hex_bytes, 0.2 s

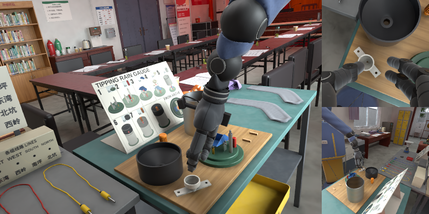R 52 358 540, -29 95 9, 42 4 91, 42, tips 0 -33 177, 15 32 178, -15 31 178. Camera 456, -4 35 94, 99 12 0

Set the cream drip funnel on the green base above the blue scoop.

7F976F8578568395EAB99800800800800800800800800800
